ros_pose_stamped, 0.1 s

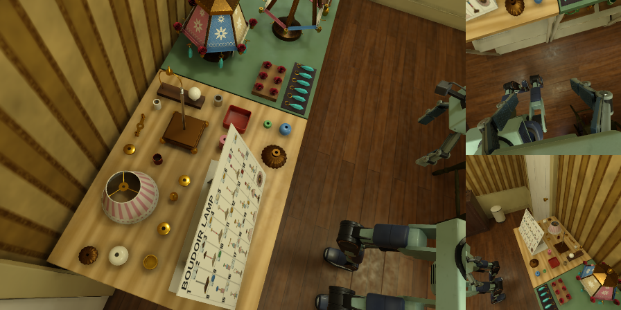R 252 -253 274, 3 0 -100, -1 -100 0, 123. Base. Camera 699 281 929, 3 -43 -90, -95 -30 11
pose: {position: {x: 0.2524, y: -0.2526, z: 0.2737}, orientation: {x: -1.000, y: 0.004, z: -0.017, w: 0.000}}
gripper: {position: 0.1230}
base: {forward: 0.0000, left: 0.0000, turn_left: 0.000}

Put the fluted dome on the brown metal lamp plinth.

pose: {position: {x: 0.2955, y: -0.2458, z: 0.2497}, orientation: {x: -0.999, y: 0.013, z: -0.048, w: -0.001}}
gripper: {position: 0.1110}
